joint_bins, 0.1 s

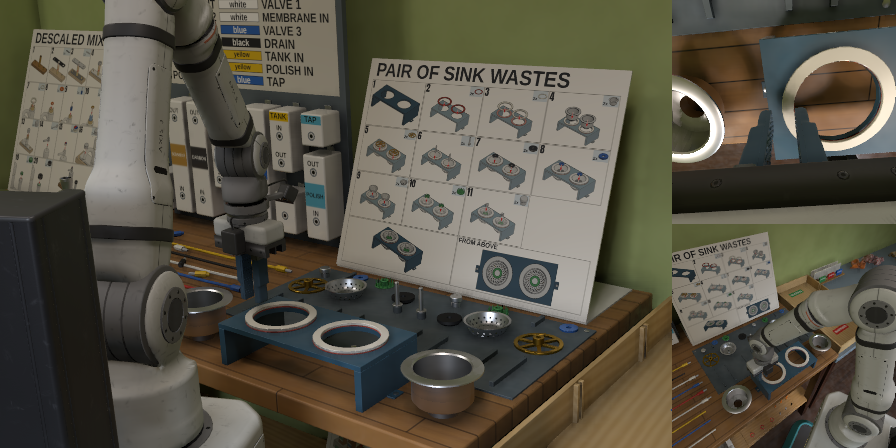R joints 1 13 132 0 35 23, 431 -6 98, 0 0 -100, -40 -92 0, 20. Torso joints 512. Camera -828 -525 618, 92 27 -29, 27 -96 -5

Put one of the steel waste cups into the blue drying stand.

119 131 122 128 131 137 65 128
